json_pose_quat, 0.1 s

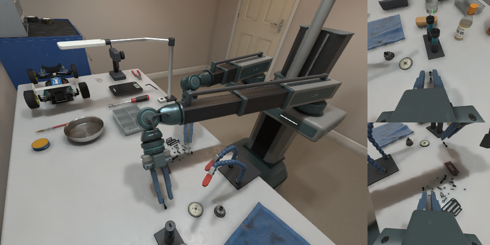R 659 8 780, 33 54 -77, 79 -61 -8, 10. L 861 180 781, 8 64 -77, 99 -13 -1, 20. Camera 1006 419 1277, -49 -63 -61, -83 55 9
{"right": {"position": [0.659, 0.008, 0.780], "rotation": [0.182, -0.851, -0.404, -0.282], "gripper": 0.010}, "left": {"position": [0.861, 0.180, 0.781], "rotation": [0.227, -0.709, -0.617, -0.254], "gripper": 0.020}}

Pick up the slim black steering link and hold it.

{"right": {"rotation": [0.183, -0.851, -0.403, -0.283]}, "left": {"position": [0.865, 0.180, 0.773], "rotation": [0.213, -0.712, -0.626, -0.237], "gripper": 0.017}}
